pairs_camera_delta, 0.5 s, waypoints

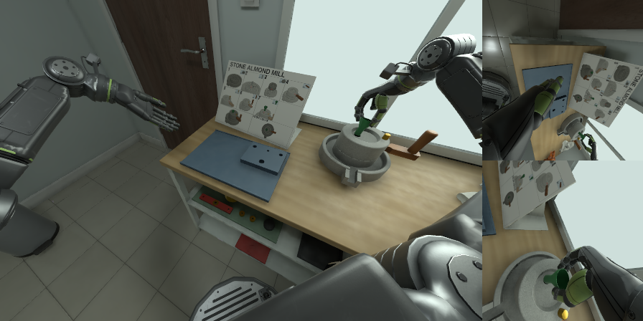R 430 -139 553, 8 80 60, -16 -58 80, 35, tips 15 20 124, 23 70 125, 6 72 125, -10 43 56, -22 42 51. L -209 -191 490, 96 -23 16, 3 -49 -87, 30, tips 56 -104 75, 27 -144 97, 4 -154 102, -18 -145 97, -40 -124 85. Base. Camera 475, 0 -70 -71

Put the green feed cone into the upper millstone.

R: position x=+0 y=+6 z=+6 rotation rx=+3.7 ry=+3.2 rz=-3.3 grip=-14 thumb thumb_x=+0 thumb_y=+11 thumb_z=-2 index index_x=+0 index_y=-3 index_z=-1 middle middle_x=+0 middle_y=-6 middle_z=-2 ring ring_x=+0 ring_y=-1 ring_z=+0 little little_x=+0 little_y=+0 little_z=+0 | L: position x=+0 y=+0 z=+0 grip=-1 thumb thumb_x=+0 thumb_y=+0 thumb_z=+0 index index_x=+0 index_y=+1 index_z=+0 middle middle_x=+0 middle_y=+0 middle_z=+0 ring ring_x=+0 ring_y=+0 ring_z=+0 little little_x=+0 little_y=+0 little_z=+0 | base forward=+0 left=+0 turn_left=+0.0
